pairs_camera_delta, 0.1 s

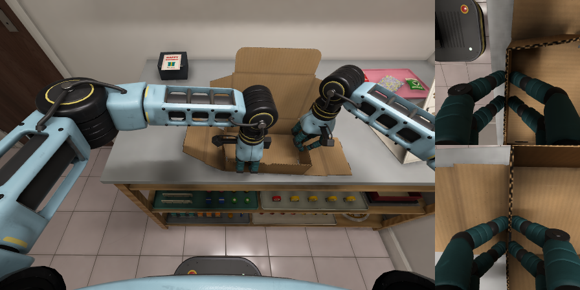R 271 -5 597, 0 57 82, -100 -2 2, 0, tips 19 -5 129, 19 10 130, -19 6 130, -19 -8 131. L 78 55 550, 0 57 82, 3 -82 57, 1, tips 18 9 130, 19 -8 131, -19 -9 131, -19 8 131. Base. Head 1 55. Camera 1340, 0 -58 -82

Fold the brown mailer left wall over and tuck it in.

R: position x=+0 y=+0 z=+1 rotation rx=-0.1 ry=+0.0 rz=+0.0 thumb thumb_x=+0 thumb_y=+9 thumb_z=-4 index index_x=+0 index_y=-10 index_z=-4 middle middle_x=+0 middle_y=-12 middle_z=-6 ring ring_x=+0 ring_y=+13 ring_z=-6 | L: position x=+0 y=+0 z=+1 rotation rx=-0.1 ry=+0.0 rz=+0.0 grip=+20 thumb thumb_x=+0 thumb_y=+11 thumb_z=+0 index index_x=+0 index_y=-12 index_z=-1 middle middle_x=+0 middle_y=-11 middle_z=-1 ring ring_x=+0 ring_y=+12 ring_z=+0 | base forward=+0 left=+0 turn_left=+0.0
